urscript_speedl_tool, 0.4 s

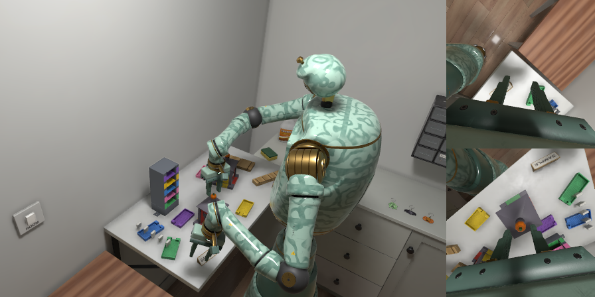R 23 894 1063, -2 100 -1, -81 -3 -59, 40. L -17 961 791, -26 96 -1, -96 -26 7, 45. Base. Camera 1082, 4 54 84, 100 -7 0

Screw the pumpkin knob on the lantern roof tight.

speedl(in_tool([-0.026, -0.060, -0.088, -0.53, -0.19, -0.45]), a=5) # right
rq_move(163) # right
speedl(in_tool([0.000, 0.000, 0.000, 0.00, 0.00, 0.00]), a=5) # left
rq_move(151) # left
set_base([0.000, 0.000, 0.000])
